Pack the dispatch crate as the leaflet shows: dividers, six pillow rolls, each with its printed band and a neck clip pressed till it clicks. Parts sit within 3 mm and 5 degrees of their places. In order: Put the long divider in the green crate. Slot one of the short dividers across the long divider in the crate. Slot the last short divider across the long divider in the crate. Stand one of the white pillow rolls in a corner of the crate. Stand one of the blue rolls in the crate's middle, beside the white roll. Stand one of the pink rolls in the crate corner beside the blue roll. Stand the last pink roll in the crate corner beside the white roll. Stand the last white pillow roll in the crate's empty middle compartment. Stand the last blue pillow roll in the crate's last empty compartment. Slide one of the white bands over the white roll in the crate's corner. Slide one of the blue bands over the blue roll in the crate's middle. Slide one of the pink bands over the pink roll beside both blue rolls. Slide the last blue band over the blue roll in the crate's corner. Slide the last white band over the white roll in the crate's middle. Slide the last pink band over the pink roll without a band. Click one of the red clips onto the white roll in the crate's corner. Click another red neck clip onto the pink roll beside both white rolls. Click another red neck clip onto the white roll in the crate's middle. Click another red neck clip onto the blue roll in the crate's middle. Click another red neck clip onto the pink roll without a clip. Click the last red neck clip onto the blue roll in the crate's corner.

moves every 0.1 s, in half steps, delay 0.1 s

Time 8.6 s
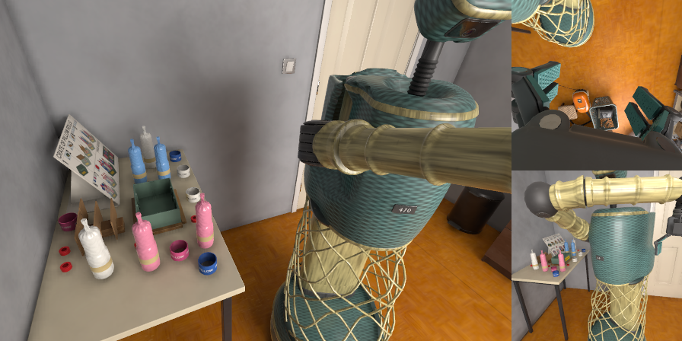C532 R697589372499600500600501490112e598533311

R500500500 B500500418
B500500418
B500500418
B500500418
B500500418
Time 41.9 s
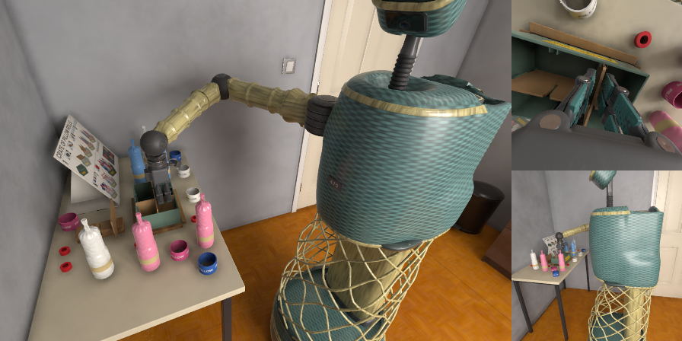C532 R418662452502600500540500409016e465583560

hold
R502498499
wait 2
R502470499500500503500
R499442498500504503500e503492508
R490428490500514503500e496492498
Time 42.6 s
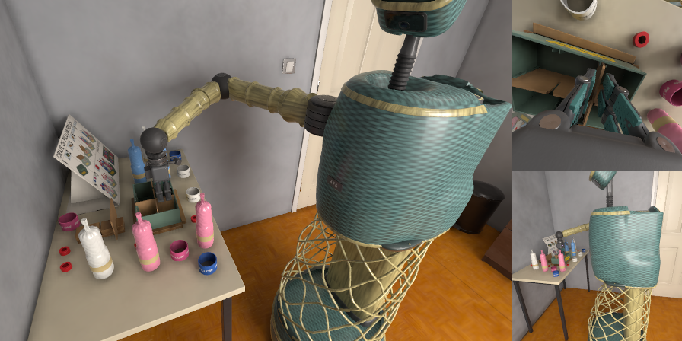C532 R418657452500600500540500408016e466582560

R479432483501526502500
R472452476502534499500
R471470475499536498516
R469482476500538500500
R471488475500538500500
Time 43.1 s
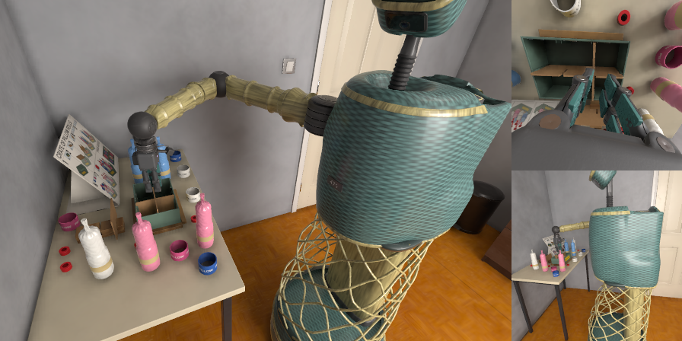C532 R411644447500600500513500401030e462580556

R472492473500536500500
R471494475500536500500
R469496476500538500500
R471498475500538500500e481504475
R471498475501536502500
